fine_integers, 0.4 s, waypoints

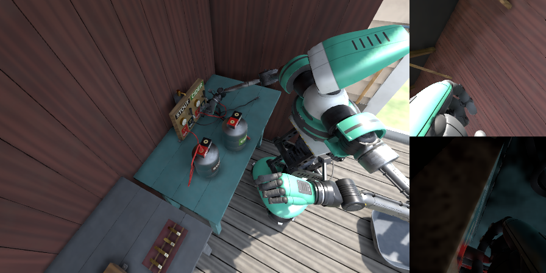R 554 -465 843, 89 39 25, 17 21 -96, 1, tips 18 37 105, 19 62 107, 7 45 63, -10 42 56, -22 42 51. L 498 335 1339, 78 -27 -57, -53 19 -82, 14, tips 17 -27 106, 17 -68 107, 7 -44 74, -10 -40 66, -22 -39 59. Base. Camera 634 512 1898, -5 -58 -81, -96 24 -11
55375,-46459,84320,-11070,8164,-8724,120,1795,3696,10511,1856,6166,10682,653,4465,6318,-1042,4239,5617,-2204,4164,5108,49808,33538,133905,-13768,19462,-10164,1409,1699,-2666,10598,1717,-6783,10731,652,-4367,7383,-1019,-4046,6603,-2166,-3898,5948,0,0,0

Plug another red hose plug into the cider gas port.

55334,-46485,84466,-11072,8148,-8749,1260,1710,2619,10823,1764,6496,10816,655,4357,7462,-1045,4063,6186,-2144,3917,5998,49719,33591,133930,-13762,19453,-10175,1398,1704,-2615,10601,1677,-6782,10720,649,-4390,7275,-1027,-4066,6599,-2132,-3911,5854,-41,-19,1
